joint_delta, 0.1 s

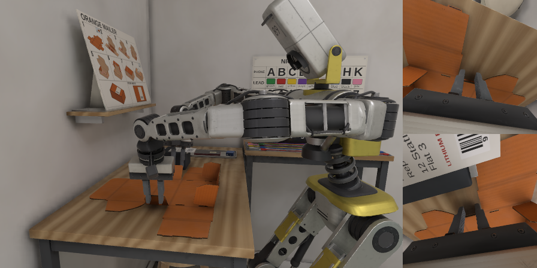R joints 103 50 -114 95 -77 66 -33, 483 -228 46, 6 19 -98, -96 29 0, 24. L joints 93 20 -102 63 -73 75 -58, 554 83 47, -2 -20 -98, 99 -15 1, 24. Torso joints 330. Base. Camera 505 743 349, -12 -98 -18, -99 12 1

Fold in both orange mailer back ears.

R473498535488542464448501 L479494537486538493455501 B500500500
